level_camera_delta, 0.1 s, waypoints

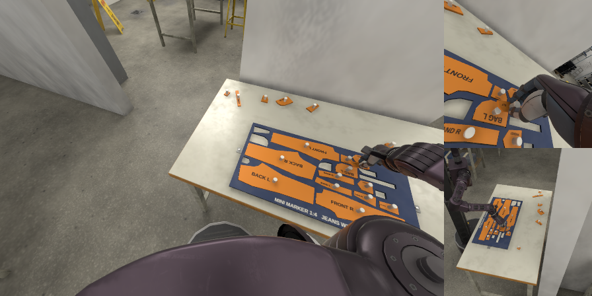R 472 474 237, 0 100 0, 64 0 77, 6, tips 13 29 105, 21 47 106, 6 47 105, -8 34 51, -18 33 47. Base. Camera 1343, 0 85 53, 100 0 0

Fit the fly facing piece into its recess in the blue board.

R552528492500524499494t501505499i499498499m500497499r500500500l500500500 B500500500
